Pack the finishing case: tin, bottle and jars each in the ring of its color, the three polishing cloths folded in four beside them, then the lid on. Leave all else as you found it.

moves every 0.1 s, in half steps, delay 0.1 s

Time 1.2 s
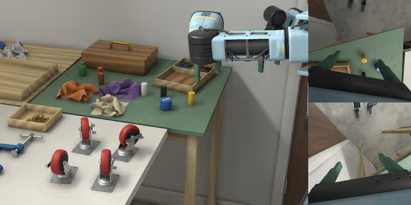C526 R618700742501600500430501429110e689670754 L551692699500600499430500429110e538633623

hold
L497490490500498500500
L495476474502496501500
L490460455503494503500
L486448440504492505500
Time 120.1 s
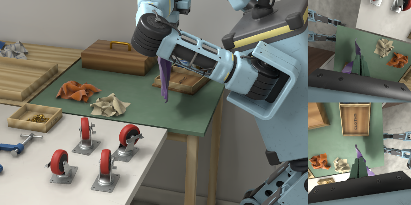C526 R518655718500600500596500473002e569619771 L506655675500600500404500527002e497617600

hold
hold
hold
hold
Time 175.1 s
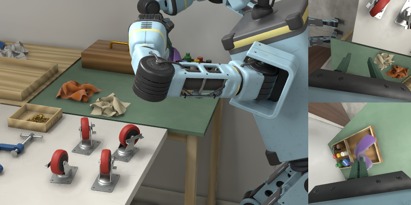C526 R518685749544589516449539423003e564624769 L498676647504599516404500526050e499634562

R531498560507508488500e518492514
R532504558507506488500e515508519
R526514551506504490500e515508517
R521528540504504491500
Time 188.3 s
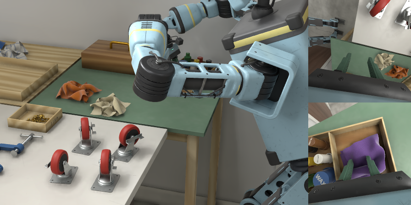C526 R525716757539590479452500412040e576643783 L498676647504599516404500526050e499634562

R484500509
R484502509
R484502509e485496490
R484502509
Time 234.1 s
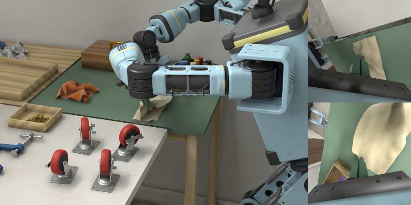C526 R511713714537592489412532465002e552640760 L494712674537592489436534570002e492653605

R483520507504500515500 L481524505504500515500
R489524505505502517500 L488528503505498517500
R494526502504500515500 L494528502504498515500
R496520501503500512500 L496524501503500512500
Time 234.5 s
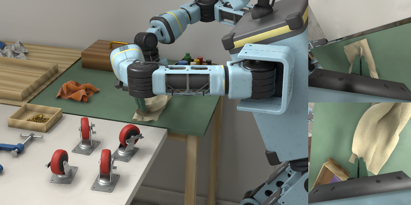C526 R507717715526596493409523466002e553641761 L490717676526596492433524570002e492654605

R497514503502500508500 L496516501502500508500
R499506502501500504500 L498508501
R500502500 L500502500501500502500
hold
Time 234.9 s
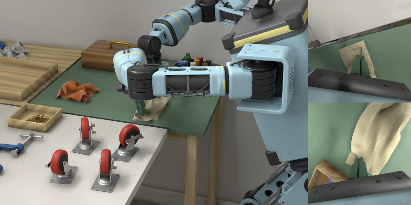C526 R506720715520598494408517466002e554641762 L489720676520598494431519570002e492655604

hold
R498490501501500502500 L498492501
R494476502 L494482502501500502500
R490464503501500504500 L492472502501500504500
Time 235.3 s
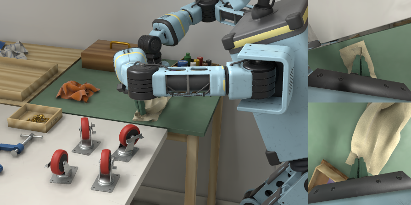C526 R506720715520598494407517466002e554641762 L489720676519598494431518570002e492654604

R486458504501500504500 L490466503501500504500
R481454505501500504500e501474496 L486464504501500504500
R475458507501500504500e497474490 L481466505502500506500
R469462508502500506500 L475468507502500506500
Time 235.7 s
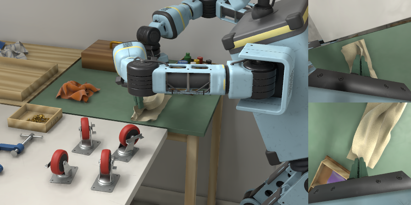C526 R503711716517598495407514466002e555636762 L487713677517598494431516571002e492651604

R465466509502500506500 L473472507502500506500
R463468510502500506500 L471474508502500506500
R461470510502500506500 L469480508502500506500
R458476512502500506500 L465486509502500506500e502486514
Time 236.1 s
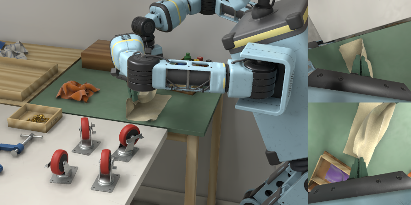C526 R496703718513599496406511467002e553633759 L481706678512599496430512571002e492647605

R454486513502500506500 L463494510502500506500e502490514
R454500513 L463504510e503498518
R456510512501500504500 L465512509501500502500
R465512509 L474512509
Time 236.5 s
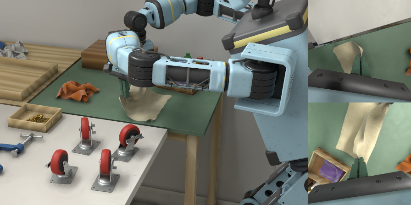C526 R486700721510599497406508467002e550634754 L473705680509600497430509571002e492646609

R477512506 L483510505501500502500
R488504503 L490502503
L498500501
hold
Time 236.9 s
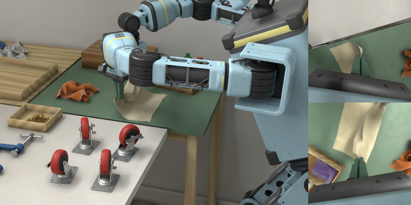C526 R480702723509600497406507467002e547636750 L469707682508600497430508571002e493647611

hold
R506506498499500496500 L504504499499500496500
R514512496498500492500 L510508497498500492500
R521520494497500490500 L514514496497500490500
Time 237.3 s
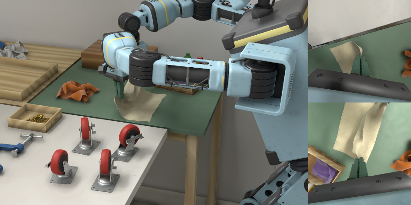C526 R481702722510599497406508467002e547636750 L469707681509600497430509571002e493647611

R525522493496500486500 L517516495496500486500
R527524493496500485500 L521516494496500485500
R528524490496500485500 L519516495496500485500
R528524490496500485500e497512497 L519518495496500485500
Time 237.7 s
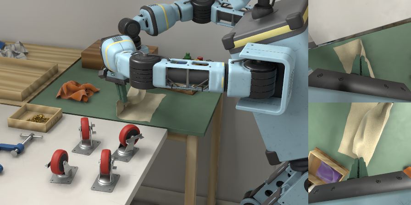C526 R486707721519598494407516467002e547640750 L473710680519598494431517570002e493650613

R527524493496500485500 L519516493496500485500
R527524493496500485500 L519516493496502486500
R529524492496500485500 L521516494496500486500
R527522493497500488500 L523518494496500486500
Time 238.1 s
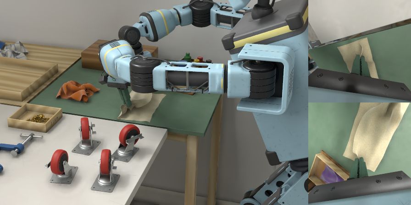C526 R493712719530595491410526466002e546643750 L477714679529595491434527570002e493654614

R527522493497500490500 L523518492497500488500
R527522493498500492500 L525520493498500492500
R526522491498500494500 L523518494498500494500
R519518495499500496500 L515514496
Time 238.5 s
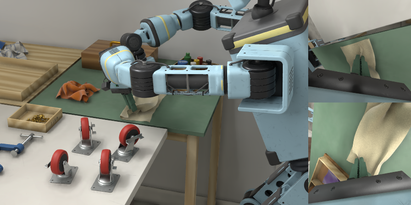C526 R499717717538592489412532465002e547647751 L483718678537592489436534569002e494657614

R512514497 L510512497e499500496
R504508499
hold
L502504499
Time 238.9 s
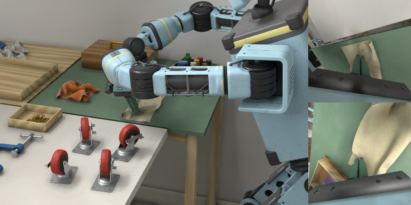C526 R502720716539591489412533465002e548648752 L485720677538592489437535569002e493658613

hold
hold
R500504500502500506500 L500506500502500506500
R500504500504500514500 L502506499503500512500
R502506501505500519500e515476525 L502506499505500519500
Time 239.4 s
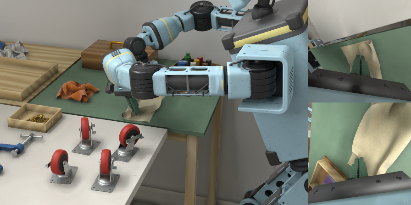C526 R501720716536593490411531466002e548648753 L485720677535593490436532569002e493658612

R502506501506500523500 L502506499506500523500
R500506500509500525500 L500506500507500525500
R501506502509500526500 L500506500507500527500
R501506502507500527500 L500504500507500527500
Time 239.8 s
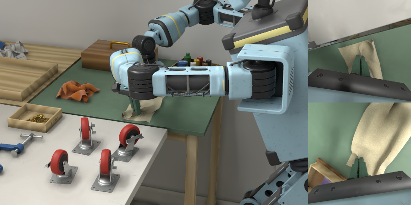C526 R502721716519598495407517467002e551643759 L485721677518598494431517571002e492655606

R500504500507500525500 L500502500507500525500
R500502500505500519500 L500502500505500519500
R502502499502500514500 L500502500506500513500e499488488
R500502500500500508500 L500500500502500508500
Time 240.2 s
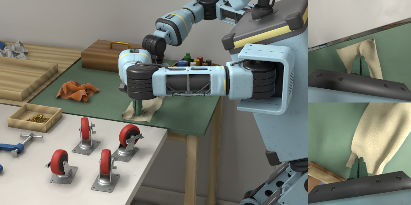C526 R502721716503600499406502467002e555639763 L486721677502600499430502571002e492653602

hold
L498500501500500500500
hold
hold
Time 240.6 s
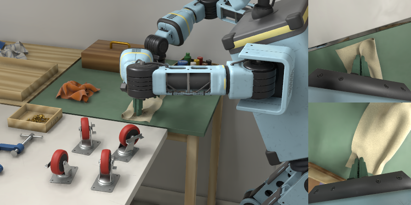C526 R502721716500600499406500467002e556639764 L485721677499600499430500571002e491652601

hold
R502502501500500500514 L501502498500500500514
R503504503500500500508 L503504495500500500510
R503504503 L505504495
R505504503500500500503 L505502495500500500503
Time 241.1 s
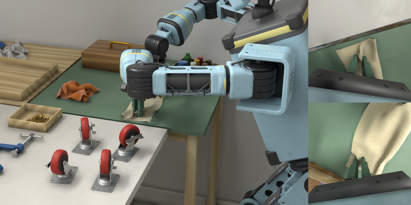C526 R502721717500600499406500467010e556639764 L486721676499600500430500571012e491652601

R505504503 L505502495
R507504502502500499508 L505502495500500500511
R507504504 L505502495
R505504505500500500513 L505502495500500500506
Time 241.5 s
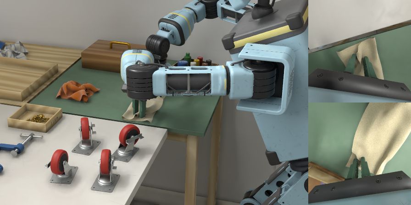C526 R503721717500600500406500467010e556638765 L487721675499600500430500571024e491652599

R505504505 L505502495
R507504504500500500512 L505502495500500500506
R507504504 L505502495
R505504503499500498505 L505504495498500501507
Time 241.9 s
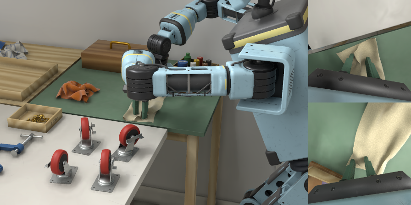C526 R504721717499600500406499467027e557638766 L488721674499600500430500571035e491652598

R505504503 L505504495
R505504505500500500505 L507502494500500500506
R507504504 L505502495
R507504504502500499505 L505504495500500500506
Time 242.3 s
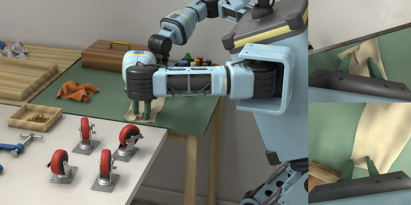C526 R505721718500600499406500467036e558638767 L489721673499600500429500571048e491652597

R505504505 L505504495
R505504503 L505504495
hold
hold
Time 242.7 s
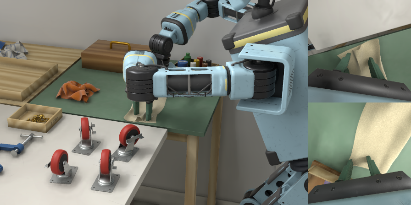C526 R506721718500600500406500467041e559638767 L490721672499600500429500571053e491652596

hold
R501490502 L499490498
R499476502500496500505e504480501 L499476498500504500500
R490472501500484500500 L495472504500514500500
R484478496500474500500 L491480506500524500504
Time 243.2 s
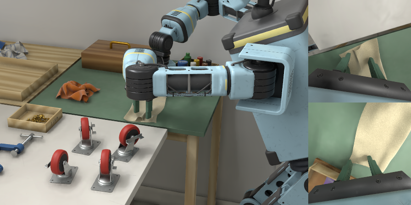C526 R506718719500600500407500464046e559636767 L490718672499600499431500573054e491651596

R478488496500470500500 L488488508500530500500
R478496496500468500500 L486494508500530500497
R478500496500468500500 L488496508500530500500
R479498498500468500503 L489498505500530500500
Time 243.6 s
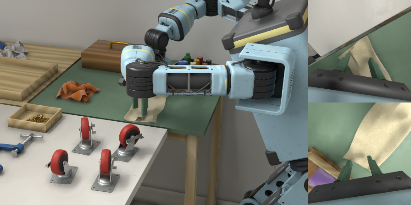C526 R501716718500600500418500443046e557636765 L487716674499600499449500586055e491650597

R479496498500468500500 L489498505500530500500e500492506
R478498496500468500504 L489498507500530500500
R478498496500468500500e488504485 L488498508501530502500
R479498498500468500500e490500486 L487498506501530502505
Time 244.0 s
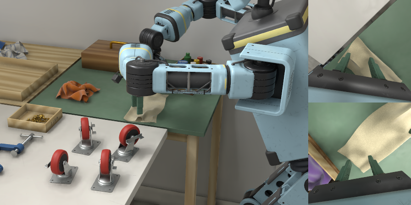C526 R496715717500600500434500425051e555638763 L485715675499600500471500596055e491649598

R479498498500468500500e490502486 L487498506500530500500
R479498498500470500504 L489498507500528500500
R478498496500470500500 L489498507500528500500
R478500496501468502500 L487500506500530500500
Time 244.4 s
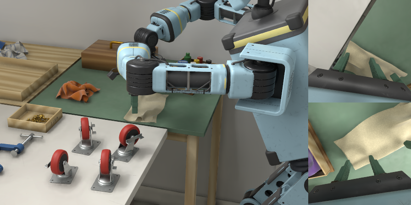C526 R492715716501600500454500411055e552638759 L482715676499600500493500600060e491649600

R479498498501468502500 L487500506500530500500
R479502498500470500503 L488504508500528500503
R477518498500478500500 L485520506500520500500
R480534501500486500500 L485534504501512502495
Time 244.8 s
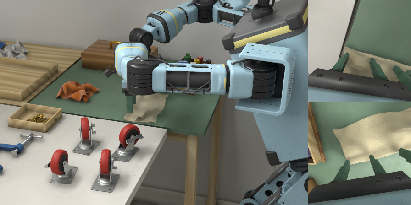C526 R487715716500600500476500403058e550641756 L479715678500600500515500599063e491649602

R488536501500492500500 L490536503501506502500
R496528501e499510496 L499528502500502500500
R498516501
R498506501 L499516496
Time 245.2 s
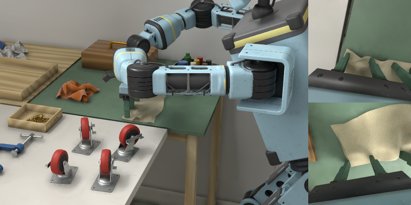C526 R485721716500600500481500402058e548645753 L478721678499600501519499598058e492653603

hold
hold
R500492500 L498492499
R500478500500500500503 L498474499e498480494
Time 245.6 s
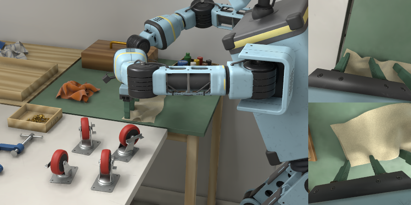C526 R485721716500600500481501402058e548645753 L478721678499600500519501598058e492653603

R501458496 L498452492502494499500e498468486
R503448489498500501507 L500440484500486500500
R507448479 L497442472500480500500
R512458470500500500505 L496452462500474500500
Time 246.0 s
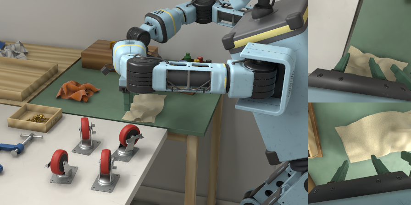C526 R485712714500600500481500402068e549641754 L477711676499600500512500599058e491648601

R513470457 L493454458500470500500
R517484450 L493456460500470500500
R519492447e490488480 L495456460499472498500
R519496449500500500503e490486478 L495458460499472498500
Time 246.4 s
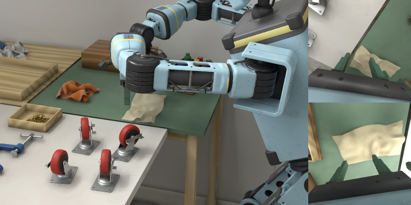C526 R488706704500600500481500402073e548637752 L476701667499600500490500599058e491643592

R516500458 L495466468500478500500
R511500472 L496478478500484500500e504482482
R505500486 L497490490
hold
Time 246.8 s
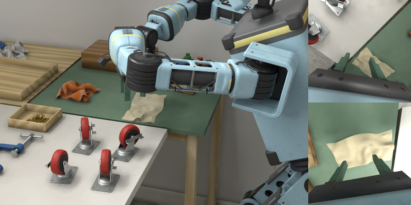C526 R491706696499600500481500402076e547635748 L475694660499600500475500597058e492639585

hold
L500500500
R500502500
R499512498
R496524495
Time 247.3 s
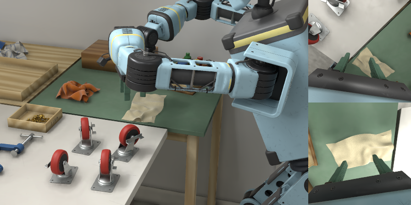C526 R491706696500600500481500402076e546635748 L475694661499600500475500597058e492638585

R494536493
R494544491
R496548493
R496546495
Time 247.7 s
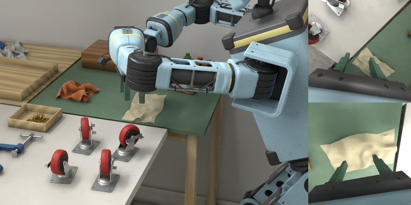C526 R490714695500600500481500402076e545639746 L475694661499600500475500597058e492638585

R497538497500498500500
R500526500
R501512502500500500500
hold
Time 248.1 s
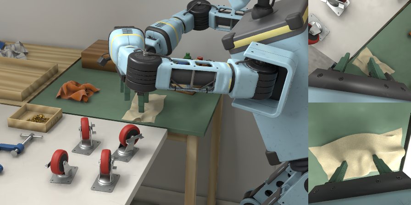C526 R490721694500600500482500402076e544644744 L475694661499600500475500597058e492638585

hold
R500508500500500500494
Re499496498
hold
hold
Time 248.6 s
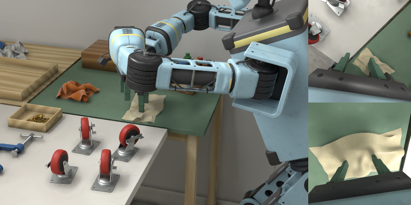C526 R490721694500600500482500402070e544644744 L475694661499600500475500597058e492638585

R501508502499500498496
hold
R500508500500500500495
hold
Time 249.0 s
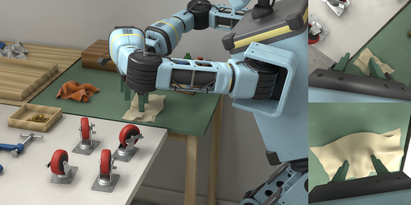C526 R490721694500600500482500402066e544644744 L475694660499600500475500597058e492638585

R500508500500500500495
hold
R502508501500500500496
hold
